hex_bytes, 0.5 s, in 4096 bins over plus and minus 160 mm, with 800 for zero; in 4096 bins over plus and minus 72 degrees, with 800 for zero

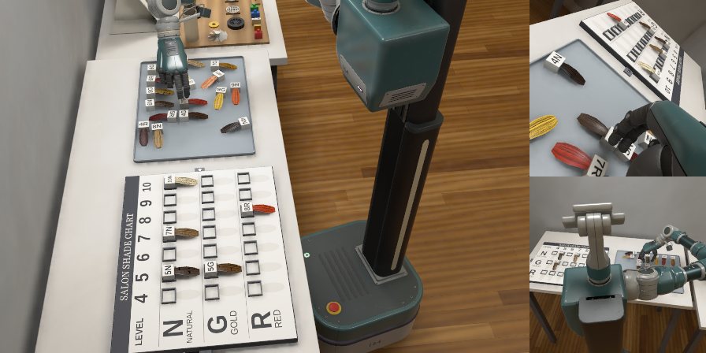R -225 1004 1273, 0 100 0, 19 0 -98, 34, tips 15 22 124, 24 71 125, 6 71 125, -10 40 66, -21 39 59. Base. Camera 1070, 0 73 69, 100 0 0

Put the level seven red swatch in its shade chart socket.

7FD7DA92E800800800A46800800800800800800800800800800800800800800800800800800
